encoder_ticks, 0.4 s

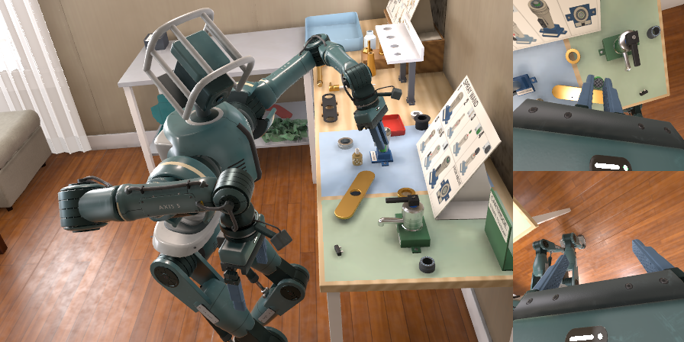R joints 16 124 -2 104 126 -96 10, 317 -450 327, 0 0 -100, 0 -100 0, 110. L joints 119 54 -102 114 -85 80 -133, 463 206 239, 33 -7 -94, -22 -97 -1, 17. Torso joints 304. Base. Camera 645 -1052 1023, -35 75 -55, 93 34 -13
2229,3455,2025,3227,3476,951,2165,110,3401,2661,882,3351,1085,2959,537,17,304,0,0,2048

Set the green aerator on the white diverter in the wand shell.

2229,3455,2025,3228,3476,951,2165,110,3440,2845,859,3359,1075,3014,428,8,305,0,0,2048
